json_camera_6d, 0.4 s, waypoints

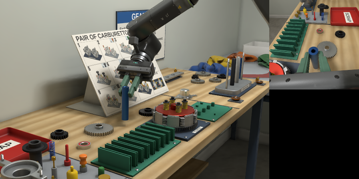R -26 9 1107, -32 74 -59, -93 -11 36, 21. Base. Camera 394, 1 -97 -26
{"arm": {"position": [-0.026, 0.009, 1.107], "rotation": [-0.197, -0.666, -0.719, -0.926, -0.114, 0.359], "gripper": 0.021}, "base": [0.000, 0.000, 0.000]}

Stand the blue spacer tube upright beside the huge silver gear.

{"arm": {"position": [-0.026, 0.015, 1.108], "rotation": [-0.199, -0.666, -0.719, -0.927, -0.111, 0.359], "gripper": 0.000}, "base": [0.000, 0.000, -0.001]}
